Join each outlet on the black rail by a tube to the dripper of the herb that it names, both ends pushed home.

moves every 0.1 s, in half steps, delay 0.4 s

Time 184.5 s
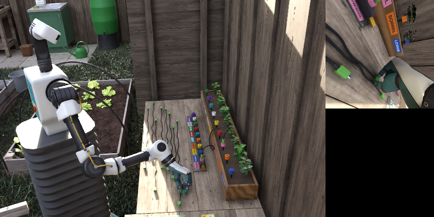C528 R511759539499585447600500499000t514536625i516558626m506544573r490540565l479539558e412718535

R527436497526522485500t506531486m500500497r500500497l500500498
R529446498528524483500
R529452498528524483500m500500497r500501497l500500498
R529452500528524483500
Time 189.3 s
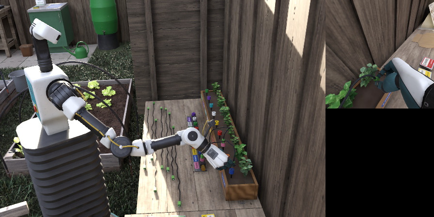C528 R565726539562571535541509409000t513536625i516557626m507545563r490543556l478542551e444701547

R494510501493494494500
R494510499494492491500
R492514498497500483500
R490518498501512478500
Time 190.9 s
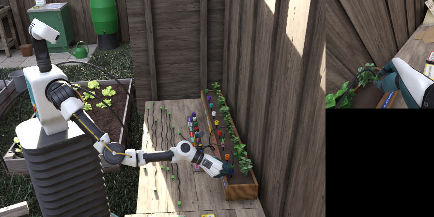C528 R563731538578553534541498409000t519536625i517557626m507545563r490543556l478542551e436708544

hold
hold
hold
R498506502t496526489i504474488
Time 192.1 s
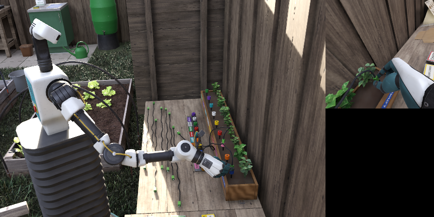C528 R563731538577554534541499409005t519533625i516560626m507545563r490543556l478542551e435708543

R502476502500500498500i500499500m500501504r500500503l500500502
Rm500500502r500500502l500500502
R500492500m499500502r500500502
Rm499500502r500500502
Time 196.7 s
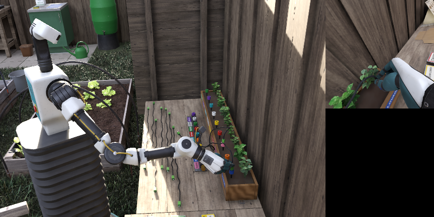C528 R564727539577554535541501409000t516539625i516555626m507545563r490542556l478541551e436707543

hold
R496492499
R494496499t502518493i503483493m500499501r500500501l500500501
Rt501505497i501496497m500500502r500499504l501499503
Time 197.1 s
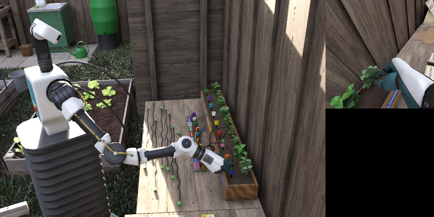C528 R564726539577554535541500409000t514539625i516555626m507545563r489543556l478542551e436707543

R490494498t501493499i499507499m500497507r501498508l501498507
R475488491500502500500t501490500i499510500m500499507r500499505l500498504
R453484482500504500500t502489500i499510500
R430472473500510500500t500494500i499505500m500500502r500500502l500500502
R418452473500512500500t500499500i500501500m499500502
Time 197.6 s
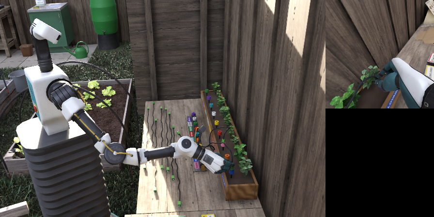C528 R564726539577553535541500409000t514538624i516556625m507544566r490541560l478540554e436707542

R420430490500510502500m499500502r500500502
R431424516498504502500m500500502r500500502l501500501
R448442555495490503500m500500502l501500501
R460474584493474505500r500499501
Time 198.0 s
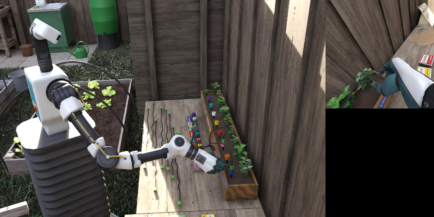C528 R552720534580553530536500407011t515528624i515565625m507543571r490541564l478539558e427704527

R470492596493464505500
R473500599493460505500
R476502597493460505500
R476502597493460505500
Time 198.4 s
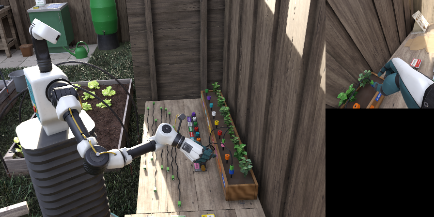C528 R541709542577555533541497409010t515529624i515565625m506543574r490541566l479539559e422693514

R478502598493460505500
R478506598493460505500
R479510600493460503500
R479514600493460503500
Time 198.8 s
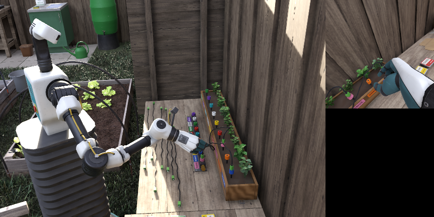C528 R535710562563559550565495424010t515529624i515565625m506543574r490540566l479539559e421698516

R480518596491460504500
R482522596491460504500
R482526598491460504500
R482530598493462503500
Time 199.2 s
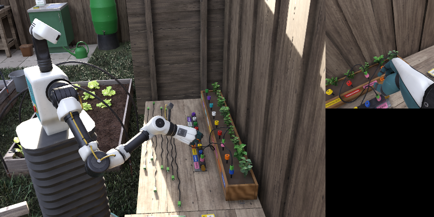C528 R530713583546563562583493444010t515529624i515565625m506543574r490540566l479539559e420709527

R482534598493462503500
R484538599493460505500
R486540599491460504500
R486542597491460502500
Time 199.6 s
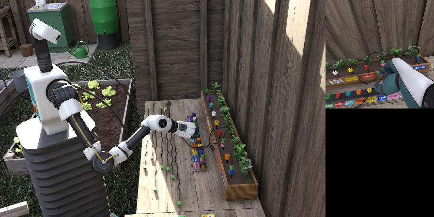C528 R526719602526568568595494470010t515529624i515565625m506543574r490540566l479539559e422718543

R486546599491460502500
R484546597491462504500
R484546599493462505500
R484548595493464503500
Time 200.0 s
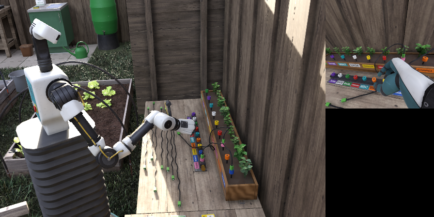C528 R522728623505572569600495498010t515529624i515565625m506543574r490540566l479539559e424722562

R484562587494470501500
R485570572496478501500
R486566548498488502500
R490550527
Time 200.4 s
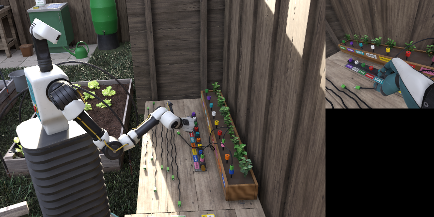C528 R518738643485575564597499524010t515529624i515565625m506543574r490540566l479539559e428720579

R494526509
hold
hold
R498496502
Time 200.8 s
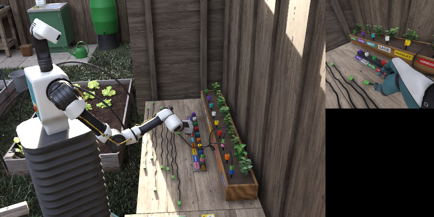C528 R516752653477576560594501535010t515529624i515565625m506543574r490540566l479539559e428719588

hold
R494500509
R489508524
R483518541498498500500
R480528555
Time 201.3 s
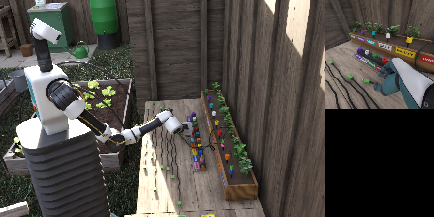C528 R516753654477576560594500535010t515529624i515565625m506543574r490540566l479539559e428719588

R480530549
R485530532
R494520511
R498510502
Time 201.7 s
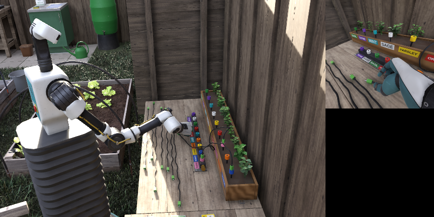C528 R514756659477577560594500535010t515529624i515565625m506543574r490540566l479539559e427718594

hold
hold
hold
Rt500505500i500496500
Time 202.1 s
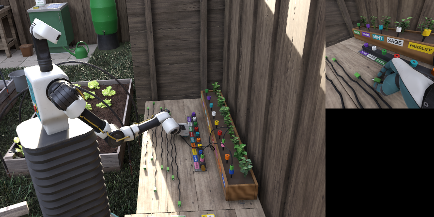C528 R512762665477577560593501535010t515529624i515565625m506543574r490540566l479539559e426718597

hold
Rt500505500i500496500
Rt499504500i500496500
Rt499504500i500496500
Rt500501500i500499500
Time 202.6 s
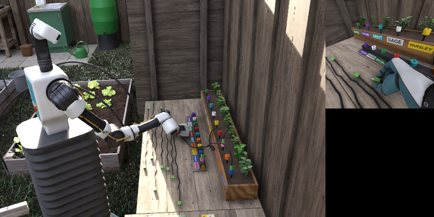C528 R512762665477577560594500535007t515531624i516563625m506543574r490540566l479539559e426718597

Rt502511496i502490496m500500499r500500499l500500499
Rt503521492i504480492m500500497r500500497l500500497
Rt503527488i505474488
Ri504475488m500500497r500500497l501501497
